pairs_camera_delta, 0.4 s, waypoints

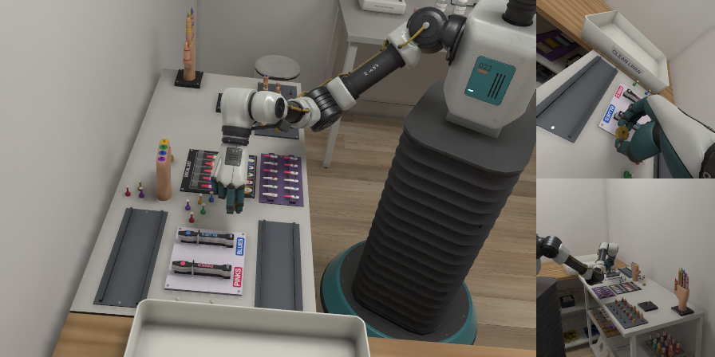R -75 56 1155, -11 77 62, -6 62 -78, 19, tips 15 29 124, 24 62 125, 6 63 125, -10 43 56, -22 42 51. Base. Camera 854, 11 -77 -63

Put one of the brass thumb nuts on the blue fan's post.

position x=+0 y=-2 z=+1 rotation rx=-0.1 ry=+0.0 rz=+0.1 grip=-15 thumb thumb_x=+1 thumb_y=+11 thumb_z=-3 index index_x=-2 index_y=-5 index_z=-2 middle middle_x=+0 middle_y=-5 middle_z=-2 ring ring_x=+0 ring_y=-1 ring_z=+0 little little_x=+0 little_y=+0 little_z=+0 | base forward=+21 left=+20 turn_left=+2.7
